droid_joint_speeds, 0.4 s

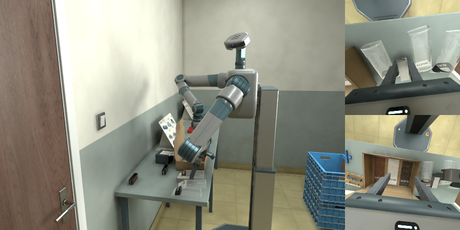R joints 92 17 -132 138 57 -62 129, 331 -98 192, 0 0 -100, 0 100 0, 86. L joints 39 35 -104 124 13 -87 104, 343 133 26, 31 2 -95, -5 100 0, 35. Torso joints 939. Base. Camera 121 1602 775, 22 -95 -21, -97 -22 -1

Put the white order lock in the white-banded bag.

[0.00, 0.00, 0.00, 0.00, 0.00, 0.00, 0.00, 0.33, 0.12, 0.02, 0.06, 0.30, 0.15, -0.26, 0.02, 1.00, -0.001, 0.000, 0.000, 0.000]
